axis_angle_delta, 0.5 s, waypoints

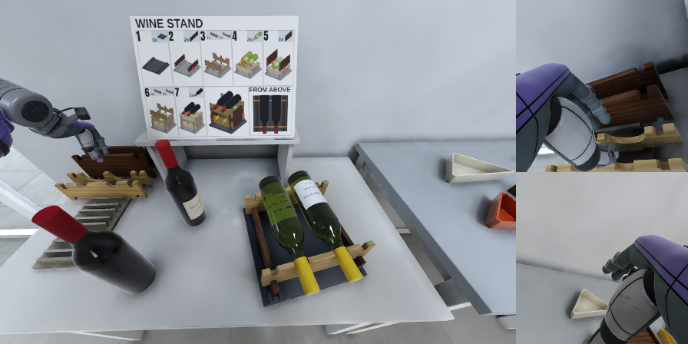R 387 -442 395, 32 -22 -92, 76 -52 39, 96, tips 15 -12 123, 21 106 124, 4 106 125, -13 107 122. L 585 473 197, 0 0 -100, -90 -43 0, 27, tips 15 -26 124, 21 -68 126, 4 -67 125, -13 -68 122. Base. Head 0 43. Camera 171 -1 514, 73 0 -68, 0 -100 0

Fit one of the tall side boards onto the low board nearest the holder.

right position: 0.0 0.1 0.1; rotation: -0.97 -0.08 -0.23 0.1
left position: 0.0 0.1 -0.1; rotation: -0.99 0.01 -0.15 0.1; gripper: 2.6; thumb: 0.0 0.0 0.0; index: 0.0 0.0 0.0; middle: 0.0 0.0 -0.1; ring: 0.0 0.0 0.0
base: -1.7 5.5 -3.9
